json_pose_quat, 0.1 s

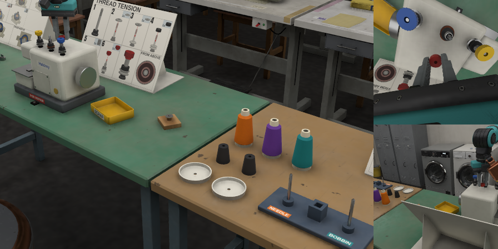R 503 -224 231, -1 0 -100, -32 95 0, 22. Camera -930 -1293 819, 81 34 -47, 39 -92 0
{"arm": {"position": [0.503, -0.224, 0.231], "rotation": [0.005, 0.162, -0.987, -0.001], "gripper": 0.022}}

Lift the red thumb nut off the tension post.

{"arm": {"position": [0.506, -0.226, 0.216], "rotation": [0.000, -0.064, -0.998, 0.002], "gripper": 0.000}}
